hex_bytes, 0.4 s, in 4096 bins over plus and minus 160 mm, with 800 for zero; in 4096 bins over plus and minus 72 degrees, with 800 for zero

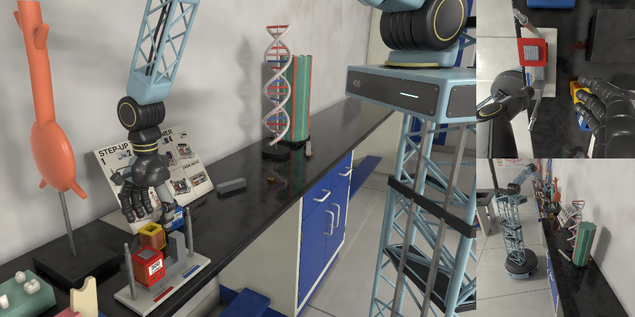R -232 430 761, -1 100 -1, -80 -1 60, 79, tips 0 -53 176, 30 50 178, 0 50 178, -30 50 177. Base. Camera 594, -1 34 94, 100 2 0

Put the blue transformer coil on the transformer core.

3CEB468888047F78437A1800800800800800800800800800800800800800800800
